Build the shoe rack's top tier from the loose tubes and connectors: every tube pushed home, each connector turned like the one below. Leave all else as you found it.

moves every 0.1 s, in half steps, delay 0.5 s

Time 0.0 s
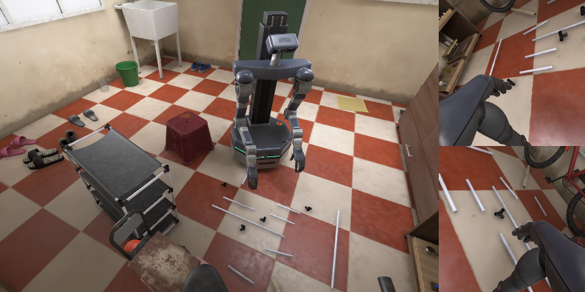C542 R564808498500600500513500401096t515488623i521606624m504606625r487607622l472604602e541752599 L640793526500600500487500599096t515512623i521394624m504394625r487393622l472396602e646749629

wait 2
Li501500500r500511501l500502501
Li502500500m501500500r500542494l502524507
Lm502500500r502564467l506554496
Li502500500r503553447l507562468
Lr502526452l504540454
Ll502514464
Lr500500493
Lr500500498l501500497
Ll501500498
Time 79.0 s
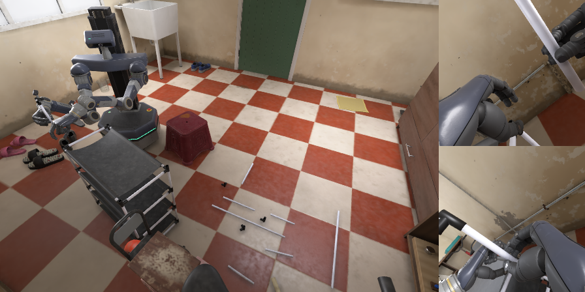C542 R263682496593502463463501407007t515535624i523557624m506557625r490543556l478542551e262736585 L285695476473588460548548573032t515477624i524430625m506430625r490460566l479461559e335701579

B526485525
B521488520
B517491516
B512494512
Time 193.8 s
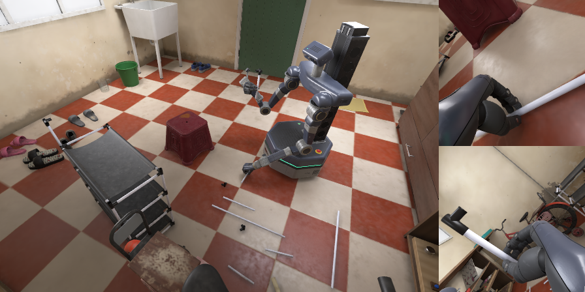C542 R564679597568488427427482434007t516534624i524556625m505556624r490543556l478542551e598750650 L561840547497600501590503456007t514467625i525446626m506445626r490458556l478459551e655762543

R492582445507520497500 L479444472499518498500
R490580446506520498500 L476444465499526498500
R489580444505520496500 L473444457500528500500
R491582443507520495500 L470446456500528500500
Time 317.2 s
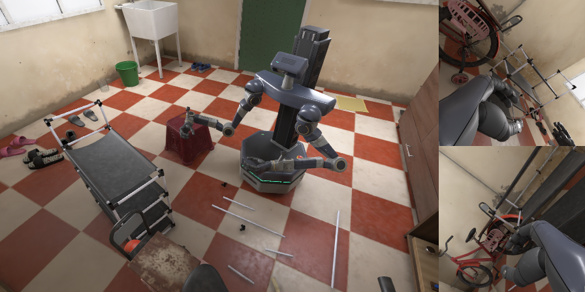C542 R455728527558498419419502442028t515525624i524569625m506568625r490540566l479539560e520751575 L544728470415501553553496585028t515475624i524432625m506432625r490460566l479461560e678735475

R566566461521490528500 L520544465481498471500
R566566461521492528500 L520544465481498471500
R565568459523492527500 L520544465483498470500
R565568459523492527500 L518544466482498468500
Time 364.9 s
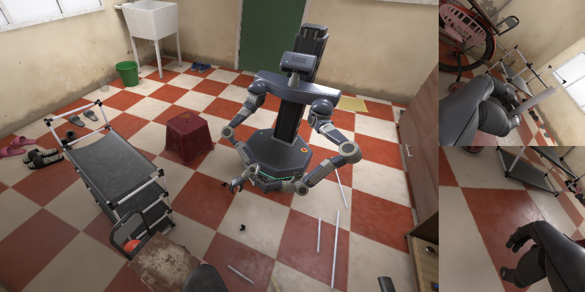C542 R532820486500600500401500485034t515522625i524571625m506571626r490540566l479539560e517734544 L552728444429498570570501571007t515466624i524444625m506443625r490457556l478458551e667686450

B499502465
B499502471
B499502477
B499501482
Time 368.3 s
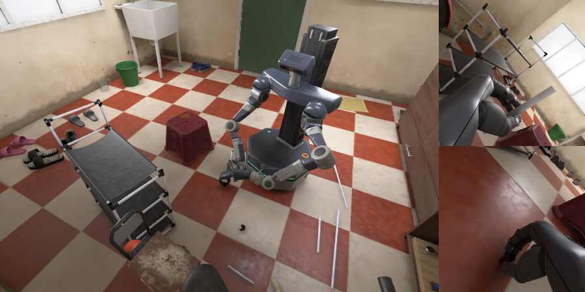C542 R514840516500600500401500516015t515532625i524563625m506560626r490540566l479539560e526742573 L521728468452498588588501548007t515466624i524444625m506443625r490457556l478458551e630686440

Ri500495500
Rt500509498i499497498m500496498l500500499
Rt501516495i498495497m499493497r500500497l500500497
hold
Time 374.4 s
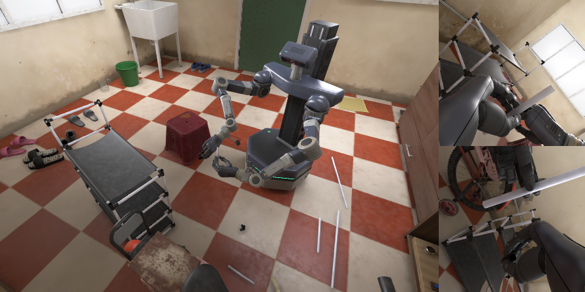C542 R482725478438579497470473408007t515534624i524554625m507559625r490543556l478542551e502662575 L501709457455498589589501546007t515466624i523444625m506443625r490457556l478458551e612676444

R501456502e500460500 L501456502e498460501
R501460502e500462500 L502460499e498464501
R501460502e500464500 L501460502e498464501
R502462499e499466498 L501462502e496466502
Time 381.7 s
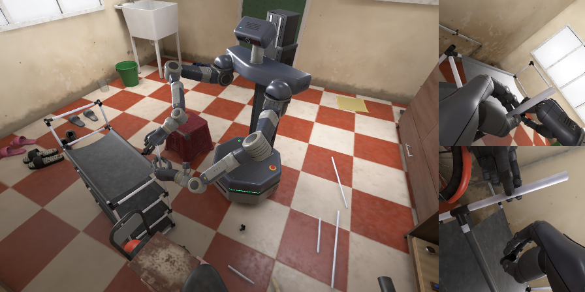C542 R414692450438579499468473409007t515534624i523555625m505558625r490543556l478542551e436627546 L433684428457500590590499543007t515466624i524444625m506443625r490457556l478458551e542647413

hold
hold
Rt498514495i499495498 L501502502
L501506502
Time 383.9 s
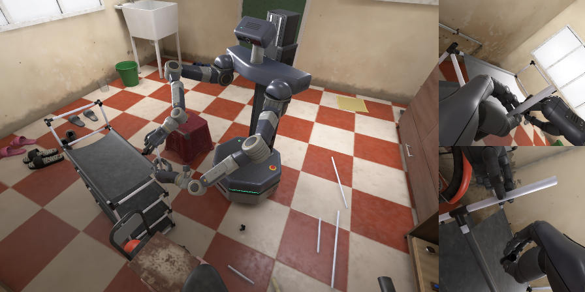C542 R415690449442581499466475409007t514534624i523554625m505559625r490543556l478542551e437626546 L433687428457499590590500543007t516466624i524444625m507443625r490457556l478458551e541651414

R529422461498502464500e519494457
R529426461499502468500e524494450
R529436466499502472500
R517472480499500483500 L501506502
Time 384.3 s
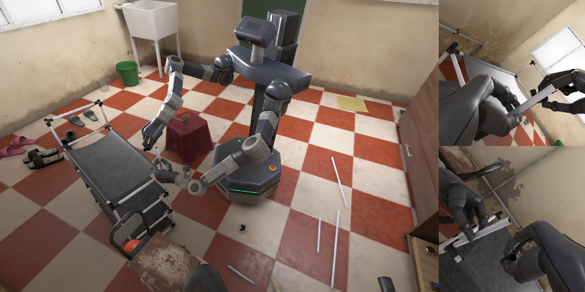C542 R423671440464593499459484410007t514534624i523554625m506559625r490543556l478542551e440618542 L433687428457499590590500543007t516466624i524444625m507443625r490457556l478458551e541651414

R504508494499500494500
R499516503
hold
R499500503
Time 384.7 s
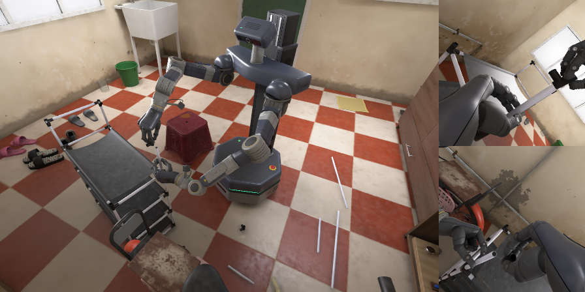C542 R431655431489599499456494410007t514534624i523554625m506559625r490543556l478542551e444616533 L433687428457499590590500543007t516466624i524444625m507443625r490457556l478458551e541651414

hold
Lt499481493
hold
R503502501
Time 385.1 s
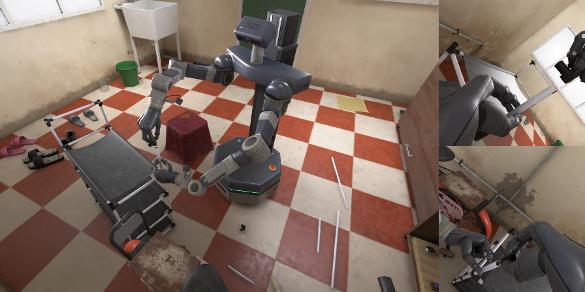C542 R433653428498600499455498411007t514534624i523554625m506559625r490543556l478542551e446617530 L433687428457499590590500543007t516466624i524444625m507443625r490457556l478458551e541651414

R503508501502500499500
R503514501504500498500
R503516501504500498500
R503512501504500498500t500515495i499496499
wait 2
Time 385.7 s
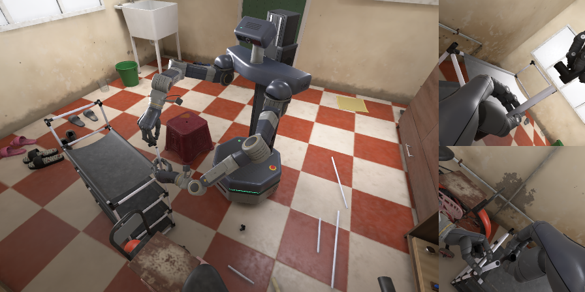C542 R433653428497600499455498411007t514534624i523554625m506559625r490543556l478542551e446617530 L433687428457499590590500543007t516466624i524444625m507443625r490457556l478458551e541651414

hold
R500500500
R502500499
R502502499
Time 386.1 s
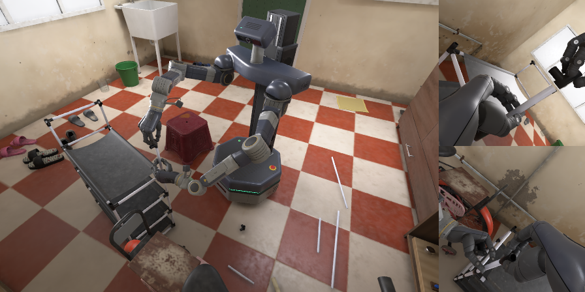C542 R434656428498600501455501411007t514534624i523554625m506559625r490543556l478542551e446619529 L433687428457499590590500543007t516466624i524444625m507443625r490457556l478458551e541651414

R501504502
R501506502
R501504502
R501504502
R501504502
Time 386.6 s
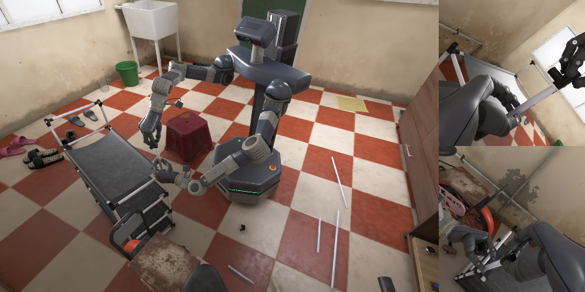C542 R434656428499600502455501411007t514534624i523554625m506559625r490543556l478542551e446619528 L433687428457499590590500543007t516466624i524444625m507443625r490457556l478458551e541651414

R499506503
R499506503
hold
hold
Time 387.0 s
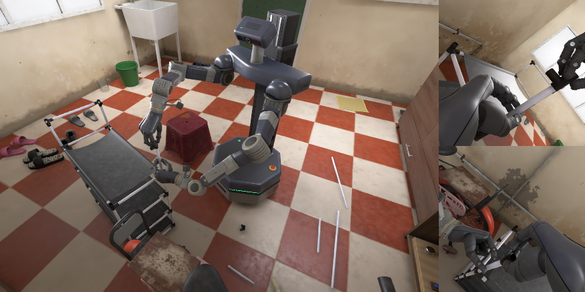C542 R434658428499600502455501411007t514534624i523554625m506559625r490543556l478542551e446619528 L433687428457499590590500543007t516466624i524444625m507443625r490457556l478458551e541651414

R500502500t501518493i499495498m500488494
R500504500t502523491i498492497m500486493 Lt498481493i498510496
R501508502t502527488i498490495m499484491
R501508502t503529486i497489495m499482490
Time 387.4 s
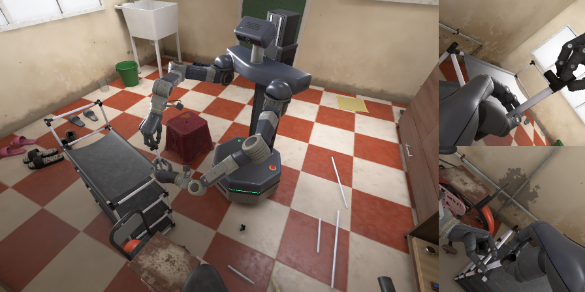C542 R434659428498600502455501411007t514534624i523554625m506559625r490543556l478542551e446620529 L433687428457499590590500543007t516466624i524444625m507443625r490457556l478458551e541651414

R499508503t503532484i497487494m499480489
R499510503i498489496m503480489
R499512503t501529485i498488494m503479488
R501512502i497488494m500479488
R499512503
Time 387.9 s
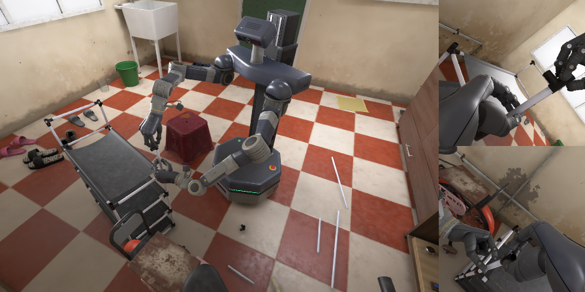C542 R434659428498600502455501411006t515535624i523554625m506559625r490543556l478542551e445620528 L433687428457499590590500543007t515466624i524444625m507443625r490457556l478458551e541651414

R499514503
R499516503t499530485i498488495m500480489
R499518503e499504503
R499518503e500502500
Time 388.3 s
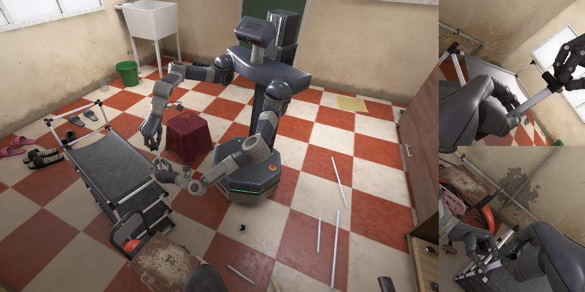C542 R434660428498600501455500411003t517538623i524552624m504559624r490543556l478542551e445621529 L433688428457500590590499543007t515466624i524444625m506443625r490457556l478458551e541651414

R497518503m501479488
R497518503
hold
Rt498530485i497490495m500480489
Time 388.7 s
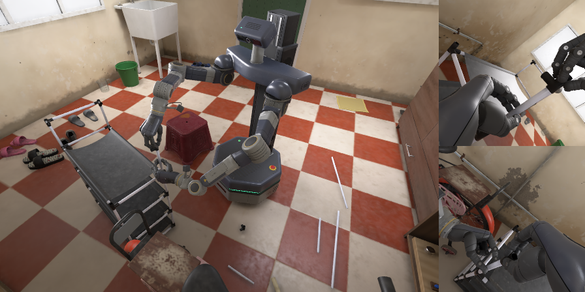C542 R434661428498600501455500411004t517537623i522553624m505559624r490543556l478542551e445621529 L433688428457500590590499543007t515466624i524444625m506443625r490457556l478458551e541651414

hold
hold
hold
R500514504
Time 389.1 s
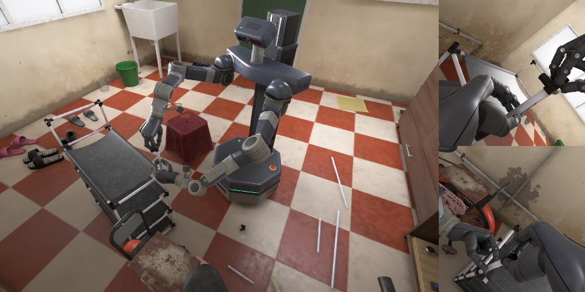C542 R434662428498600501455500411003t517537623i523552624m505559624r490543556l478542551e445621529 L433688428457500590590499543007t515466624i524444625m506443625r490457556l478458551e541651414

R501514506
R501514506
R501516506 L501502502
R501518506
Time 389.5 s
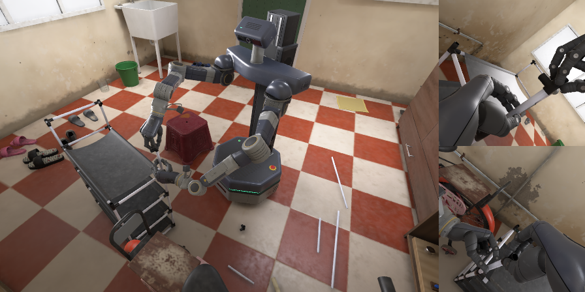C542 R434662428498600501455500411003t515537623i522552624m503559624r490543556l478542551e445621529 L433688428457500590590499543007t515465624i524443625m506443625r490457556l478458551e541651414

hold
R500522504t498529486i499490496m502479489
R500524504
Rt504531484i498486493m502482492
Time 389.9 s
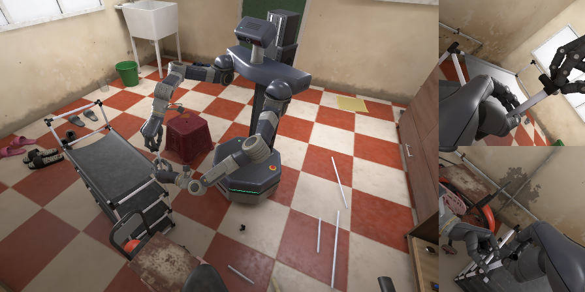C542 R434662428498600501455500411003t515537623i522552624m503559624r490543556l478542551e445621529 L433688428457500590590499543007t515466624i524444625m506443625r490457556l478458551e541651414

R498524505
Lt500481493
R502526504503500497500t502531484i495490494
hold
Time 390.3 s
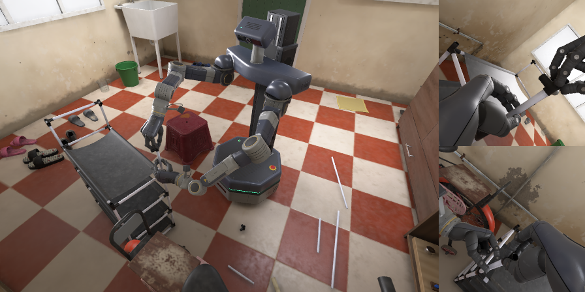C542 R434663428498600500455499411003t515537623i522551624m503559624r490543556l478542551e444621530 L433688428457500590590499543007t515466624i524444625m506443625r490457556l478458551e541651414

hold
R502522504503498497500t501527487i495489495m497483493
R502518504503496497500t500525489i496490496m498485494
R502516504503494497500t500523490i497491496m499486495
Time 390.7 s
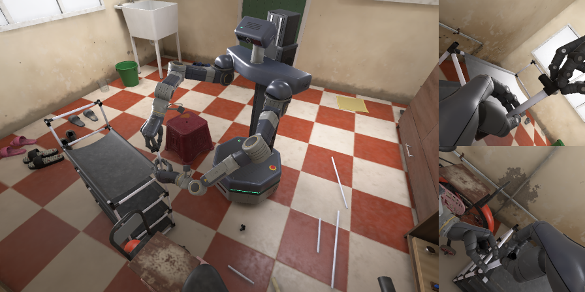C542 R434662428497600500455499411003t518537623i526550623m508560624r490543556l478542551e444621530 L433688428457500590590499543007t515466624i524444625m506444625r490457556l478458551e541651414

R500510504t500521492i498492497m501487496
R502506504503496497500t500520492m500487496
R502504504501494497500i498492497m500488496
Rt500519492
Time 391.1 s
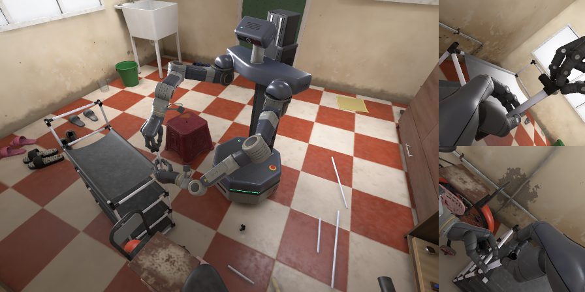C542 R434662428497600500455499411003t518538623i523552623m505559624r490543556l478542551e444621530 L433688428457500590590499543007t515466624i524444625m506444625r490457556l478458551e541651414

Rt499519492i498492496
R501506502502500499500
Ri497493497
Rt499518493
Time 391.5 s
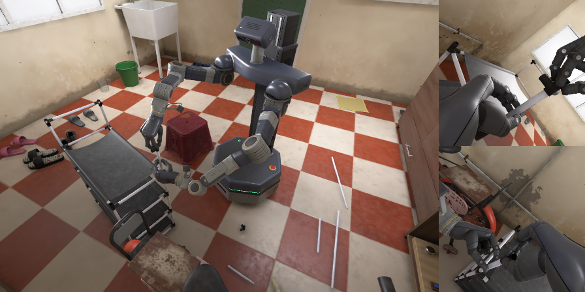C542 R434662428498600501458500409004t518537623i523552624m506559625r490543556l478542551e444622530 L433688428457500590590499543007t515466624i524444625m506444625r490457556l478458551e541651414

R501500502500500500500m500489496
hold
hold
R501500502
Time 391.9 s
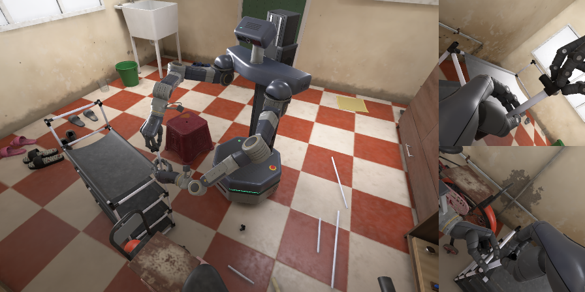C542 R434662429498600501459500409004t518537623i524552624m506559625r490543556l478542551e444622530 L433688428457500590590499543007t515466624i524444625m506444625r490457556l478458551e541651414

R501498502500500500500
Lt501480493
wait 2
Rt499517493
R501500502t499508497i499497498m500494498
Rt500499500i500501500m499500500
Rt500498500i500502500m500502500
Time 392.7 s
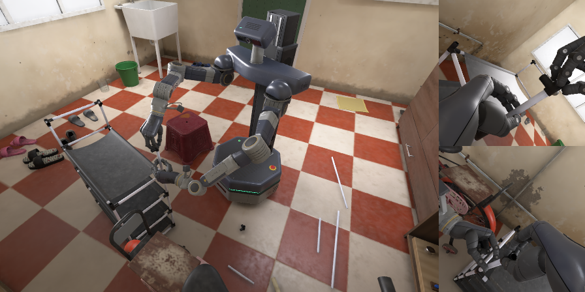C542 R434662429498600501459500409004t518537623i523553624m506559625r490543556l478542551e444622530 L433688428457500590590499543007t515466624i524444625m506444625r490457556l478458551e541651414

Rt500498500i500503500m500503500
Rt500497500i500504500m501504500
Rt499491500i500513500m501509500r500498502l500499502
Rt498489501i500518501m501514501r500499504l500499503
Rt498491501i500514501m500514501r500498507l501498506
Rt498495501i500506501m500511501l501499504
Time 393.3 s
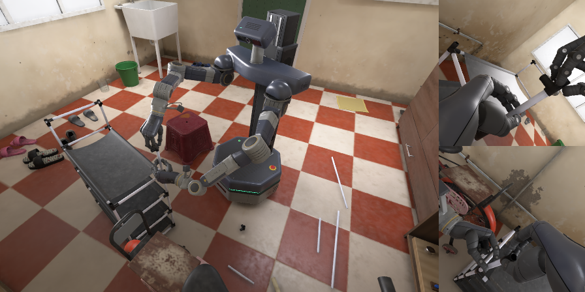C542 R434662429498600501459500409008t518534624i524554624m506560625r490543556l478542551e444622530 L433688428457500590590499543007t515466624i524444625m506443625r490457556l478458551e541651414

Rm500506500r500500504
Rm500499500r500500502l500500502
Rm500494500r500500502
Rr500500502
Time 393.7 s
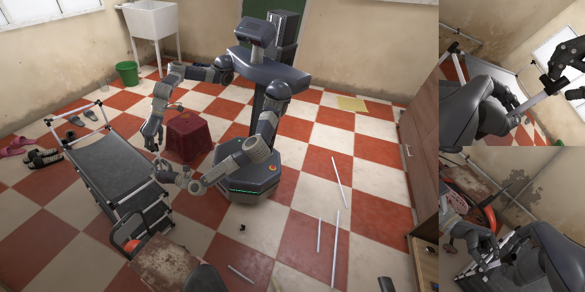C542 R434662429498600501459500409024t517527624i524565625m507568625r490542558l478541552e444622530 L433688428457500590590499543007t515466624i524444625m506443625r490457556l478458551e541651414

Rm500496500r500500502l501500502
Rm500497500
Rr500499501
R501496502m500497500 L501502502500496500500
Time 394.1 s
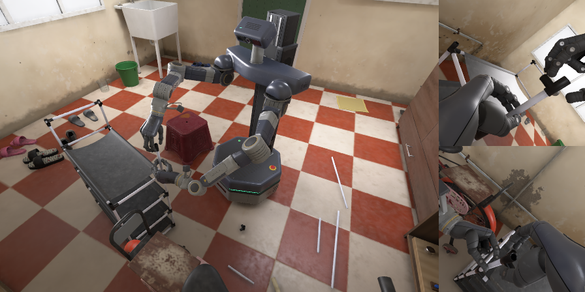C542 R434662429498600501459500409037t516522625i524572626m507577625r490541563l478540557e444622530 L433688428457500590590499543007t515466624i524444625m506443625r490457556l478458551e541651414

R503494503501500497500m500497499 L503502501500488500500
R503488503l500499500 L505500502499484498500t501481493i498509497
R501482502m500500499 L505500502499482498500
R501478502m500501500 L503502503500482500500
R503474501 L503502503500482500500
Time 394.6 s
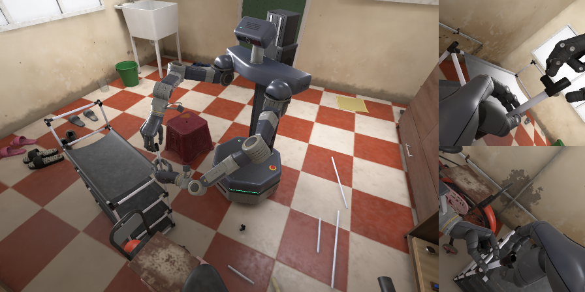C542 R434662428498600501459500409035t515522625i524571626m507573626r490541566l479540559e444622530 L433688428457500590590499543007t515466624i524444625m506443625r490457556l478458551e541651414

R503466501 L503500503500482500500t501483494i498510496m499511494
R501456502 L503500503500482500500
R501464502 L503500503499488498500
R501484502 L502500504499494498500
